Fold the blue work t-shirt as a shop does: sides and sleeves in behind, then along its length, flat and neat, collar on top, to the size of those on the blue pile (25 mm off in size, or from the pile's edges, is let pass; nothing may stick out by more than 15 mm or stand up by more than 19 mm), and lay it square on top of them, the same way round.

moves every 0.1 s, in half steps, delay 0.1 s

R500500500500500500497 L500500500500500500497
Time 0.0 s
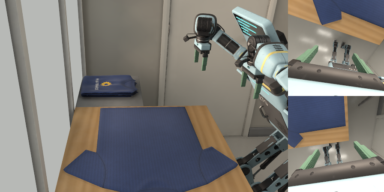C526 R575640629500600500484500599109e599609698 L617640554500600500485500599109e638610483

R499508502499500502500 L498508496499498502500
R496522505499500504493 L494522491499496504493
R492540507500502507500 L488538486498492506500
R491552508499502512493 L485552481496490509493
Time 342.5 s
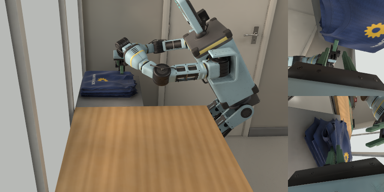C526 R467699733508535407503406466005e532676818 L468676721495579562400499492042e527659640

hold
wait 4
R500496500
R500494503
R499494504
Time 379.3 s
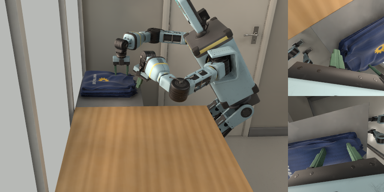C526 R466701736500600500600500509066e520647791 L494694674475595519424469557000e547662600

hold
hold
hold
L497500500
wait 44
R499504502 L499496502498494499510e497490500
R499494502 L502488501498490499500
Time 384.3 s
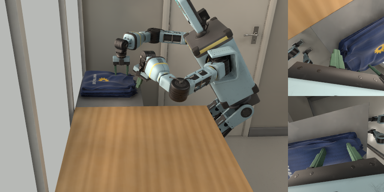C526 R466701736500600500600500509066e520647791 L494694674475595519423469556000e547661600

R500476503 L503476502500488500500
R500460503500498500500 L503466502500486500505
R500448500 L500458503500486500500
R500448500499500502504 L498458503500486500512
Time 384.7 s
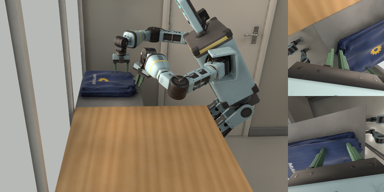C526 R466695737500600500600500510066e520643791 L495688674474595516418470549015e545658602

R500454500496502505500 L495462504503482500500
R500464503494502508507 L491470506506478499512
R499462502493500512500 L484470508506476499500
R499458502492500514504 L476466509506474499512
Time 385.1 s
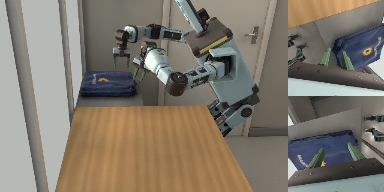C526 R466685737495600497599505509074e521639795 L493679675472595515412469535039e543654604

R500456500493502512500 L469462511506476499500
R499454502493502512503 L466460514506476499510
R499454502491500511500e509474517 L465460513506478499500e481472531
R500452503493500510503 L462460514506480499509e483470529
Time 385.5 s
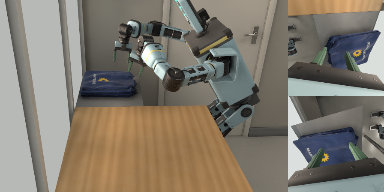C526 R465675737485598491599516507081e523634801 L486671678471595513407469517061e538649611

R502454501496500509500 L462460514506480499500
R499454502494502511500 L462462514506480499509
R499456502493502510500 L462460514506482499500
R499456502494500508505 L462462514503484500507
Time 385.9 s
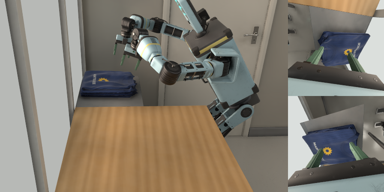C526 R465664738477596486597523506084e525630804 L478662681470594513405469501079e535644618

R499458502495500506500 L463464512503484500500
R499462502497500508500 L466466512504486501504
R499470502498500506500 L474474511503488500500
R500478500498500503500 L482480507502492501500
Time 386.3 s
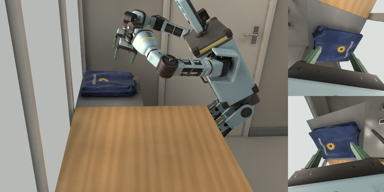C526 R465656738472595483596529505089e527626805 L470654683469594512405470489090e532638626

R500488500 L490490503502496501500
R500496500499502502500
hold
R500500500500500500500
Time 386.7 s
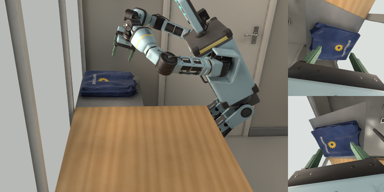C526 R465653738471594482595530504089e527626806 L468652684468594512406470486090e532638627

hold
hold
hold
hold
